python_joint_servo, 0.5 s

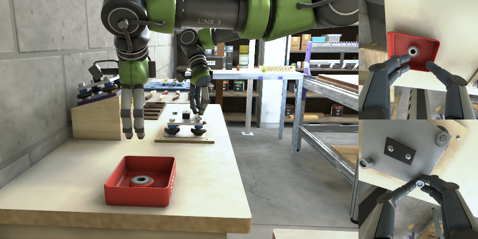R joints -8 31 46 31 -102 52, 575 -93 68, 0 -1 -100, 72 -70 1, 6, tips 0 -12 144, 12 12 146, -12 11 146. L joints 25 18 75 40 -94 90, 562 366 125, 0 0 -100, 38 -93 0, 32, tips 0 25 145, 12 -25 146, -12 -25 147. Torso joints 829. Base. Camera 259 896 291, 36 -90 -24, -93 -37 0
right.servo_j([-0.147, 0.534, 0.811, 0.539, -1.782, 0.916])
right.gripper.move(0.006)
right.move_thumb(0.000, -0.012, 0.144)
right.move_index(0.012, 0.012, 0.146)
right.move_middle(-0.012, 0.011, 0.146)
left.servo_j([0.437, 0.322, 1.308, 0.705, -1.648, 1.568])
left.gripper.move(0.032)
left.move_thumb(0.000, 0.025, 0.145)
left.move_index(0.012, -0.025, 0.146)
left.move_middle(-0.012, -0.025, 0.147)
torso.move(0.829)
base.move(0.000, 0.000, 0.000)

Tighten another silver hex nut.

right.servo_j([-0.136, 0.257, 1.238, 0.639, -1.171, 1.946])
right.gripper.move(0.000)
right.move_thumb(0.000, 0.002, 0.138)
right.move_index(0.012, 0.001, 0.142)
right.move_middle(-0.012, 0.002, 0.142)
left.move_middle(-0.012, -0.025, 0.146)
